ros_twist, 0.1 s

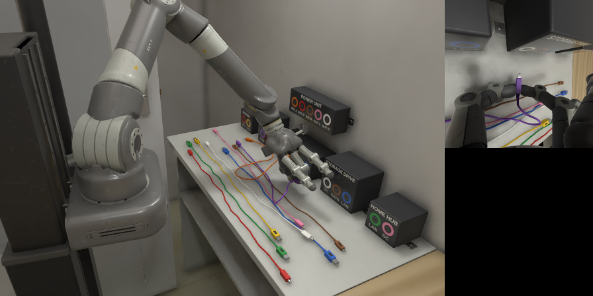R 583 113 48, 35 -47 -81, 4 -86 51, 4, tips 0 -16 157, 30 126 155, 0 11 159, -30 119 162. Camera 123 -699 648, 22 85 -47, 97 -25 0

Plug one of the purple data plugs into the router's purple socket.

twist: {linear: {x: -0.015, y: -0.005, z: 0.070}, angular: {x: -0.62, y: -0.01, z: 0.08}}
gripper: {position: 0.000}
thumb: {thumb_x: 0.000, thumb_y: 0.000, thumb_z: 0.000}
index: {index_x: 0.000, index_y: 0.000, index_z: 0.000}
middle: {middle_x: 0.000, middle_y: 0.000, middle_z: 0.000}
ring: {ring_x: 0.000, ring_y: 0.000, ring_z: 0.000}
